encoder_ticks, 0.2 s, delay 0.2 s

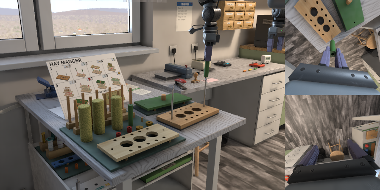R joints 64 73 -85 143 -84 -20 158, 254 -299 1043, 0 0 -100, 0 100 0, 94. L joints 89 47 -112 133 -72 -18 42, 315 197 1031, 4 -2 -100, 75 -66 4, 20. Torso joints 575. Base. Camera -559 1207 1253, 78 -55 -30, -58 -82 0
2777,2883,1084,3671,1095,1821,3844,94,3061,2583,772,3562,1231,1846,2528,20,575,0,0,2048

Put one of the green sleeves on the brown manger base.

2777,2883,1084,3672,1095,1821,3844,94,3038,2582,763,3546,1247,1822,2509,12,575,0,0,2048
